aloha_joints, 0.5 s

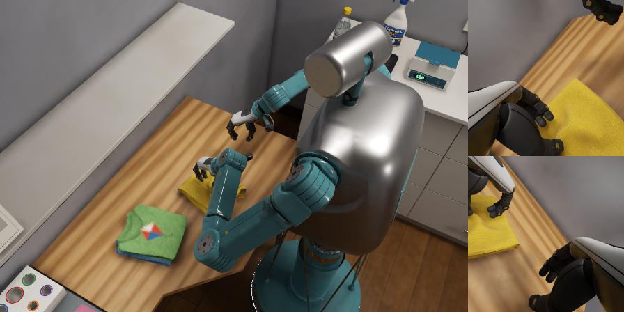R joints 51 36 -69 131 23 -91 64, 401 -90 100, -3 -1 -100, 97 24 -4, 31, tips 15 24 124, 21 70 125, 4 70 125. L joints 43 35 -67 123 14 -83 62, 423 99 51, 0 1 -100, -98 19 0, 31, tips 15 -24 124, 22 -69 126, 4 -70 125. Torso joints 303. Base. Camera -48 888 1272, 28 -58 -76, -88 -48 4
[0.743, 0.615, -1.172, 2.139, 0.236, -1.451, 1.076, 0.32, 0.015, -0.024, 0.124, 0.022, -0.069, 0.126, 0.004, -0.070, 0.125, 0.893, 0.627, -1.212, 2.279, 0.407, -1.589, 1.118, 0.32, 0.015, 0.024, 0.124, 0.021, 0.070, 0.125, 0.004, 0.070, 0.125, 0.303, 0.000, 0.000, 0.000]

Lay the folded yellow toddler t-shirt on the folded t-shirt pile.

[0.826, 0.662, -1.142, 2.064, 0.441, -1.336, 0.885, 0.32, 0.014, -0.024, 0.124, 0.022, -0.069, 0.126, 0.004, -0.070, 0.125, 0.914, 0.547, -1.214, 2.180, 0.431, -1.591, 1.099, 0.32, 0.015, 0.024, 0.124, 0.021, 0.070, 0.125, 0.004, 0.070, 0.125, 0.303, 0.000, 0.000, 0.000]
